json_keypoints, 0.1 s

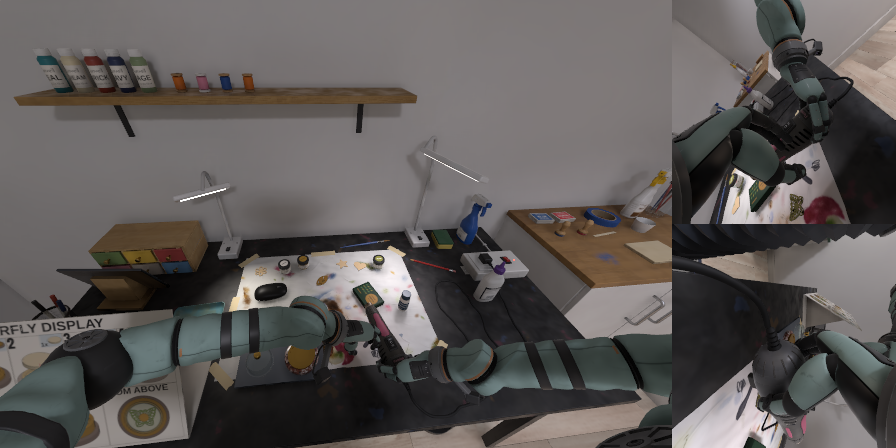R 320 -253 85, 65 2 -76, -3 100 0, 50, tips 13 8 104, 17 70 105, 4 72 105. L 347 -175 146, 3 -16 -99, -3 99 -16, 30, tips 13 -18 105, 18 -61 105, 4 -60 105. Base. Camera 107 -29 711, 76 -24 -61, -29 -96 1
{"right": {"points": [242.4, -254.8, 176.4, 320.9, -288.0, 84.9, 318.8, -217.7, 84.6], "thumb": [12.7, 8.0, 104.2], "index": [17.0, 69.6, 105.2], "middle": [3.9, 72.2, 105.1]}, "left": {"points": [343.5, -156.0, 264.4, 345.8, -150.6, 142.0, 347.3, -200.0, 150.1], "thumb": [12.8, -17.9, 104.7], "index": [18.1, -60.6, 105.4], "middle": [3.5, -60.5, 105.5]}, "base": [0.0, 0.0, 0.000]}

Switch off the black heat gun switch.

{"right": {"points": [239.5, -253.7, 140.7, 319.0, -280.4, 50.5, 317.7, -224.8, 50.0], "thumb": [15.6, 52.9, 88.3], "index": [16.7, 38.5, 97.2], "middle": [4.6, 52.3, 99.2]}, "left": {"points": [342.0, -183.6, 242.7, 341.8, -179.2, 120.3, 342.9, -228.3, 128.6], "thumb": [13.2, -18.4, 104.4], "index": [17.6, -61.1, 105.3]}, "base": [0.0, -0.1, 0.000]}
